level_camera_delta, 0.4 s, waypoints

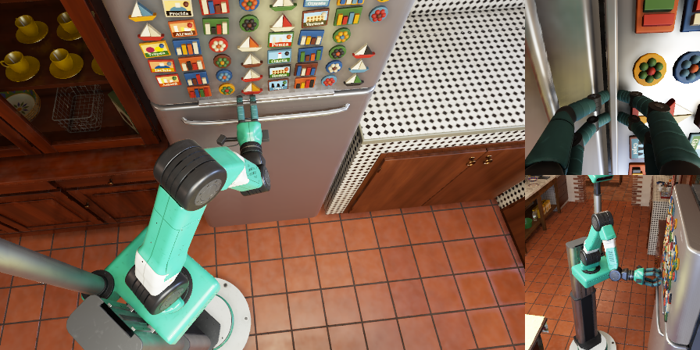R -45 823 622, -10 0 100, 0 -100 0, 7, tips 18 -10 146, 18 13 146, -18 13 146, -18 -10 146. Camera 2117, 0 90 43, 100 0 0

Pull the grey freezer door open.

R506500479500494500493t500530480i500455466m500454466r500543468
